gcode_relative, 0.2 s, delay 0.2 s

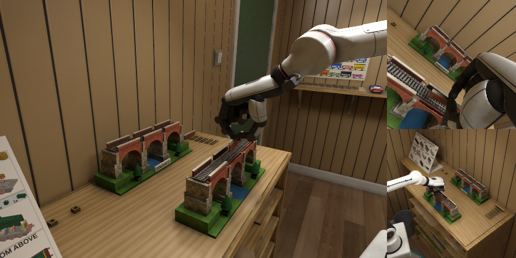R 497 174 178, 15 -5 -99, 93 34 12, 0, tips 24 56 155, 26 77 157, 9 64 89, -14 61 80, -31 59 72. Base. Camera 72 667 417, 74 -59 -32, -62 -79 2

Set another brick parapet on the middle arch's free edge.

G91 G1 X-0.2 Y-0.8 Z-1.0 A0.0 B0.0 C0.0 S0.2
